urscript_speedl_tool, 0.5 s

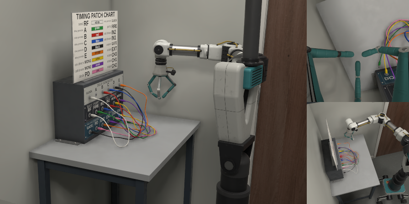R 48 542 2028, 0 100 -1, -92 0 -39, 24, tips 0 -18 168, 16 9 168, -16 9 167. Base. Camera 656, 1 26 97, 100 -2 0

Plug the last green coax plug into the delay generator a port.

speedl(in_tool([-0.078, 0.086, 0.098, 0.01, 0.00, 0.20]), a=5)
rq_move(221)
set_thumb([0.000, 0.000, 0.000])
set_index([0.000, 0.000, 0.000])
set_middle([0.000, 0.000, 0.000])
set_base([0.000, 0.000, 0.000])
